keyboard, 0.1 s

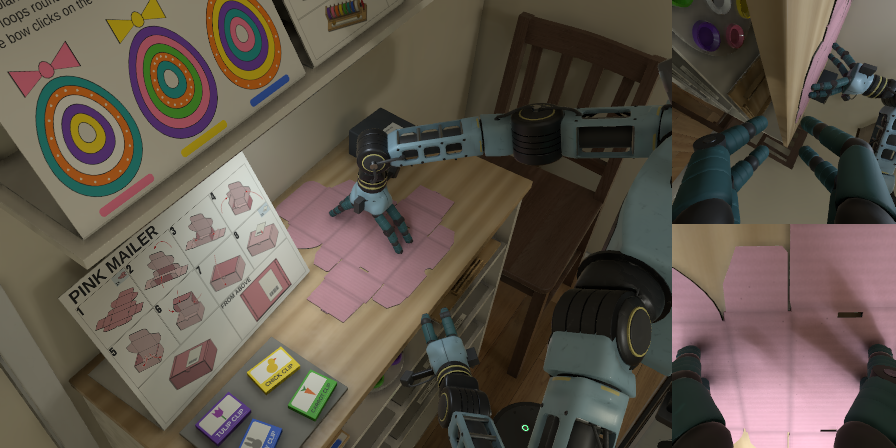R 67 1064 981, 0 100 0, 79 0 -62, 112, tips 19 -87 119, 19 88 118, -19 88 118, -19 -88 119. L 189 1051 715, -4 33 94, -34 -89 30, 33, tips 19 25 131, 19 -25 131, -19 -25 131, -19 25 131. Base. Camera 1066, 0 73 68, 100 1 0

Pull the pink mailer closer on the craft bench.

R> thumb 0 -2 -1 index 0 1 0
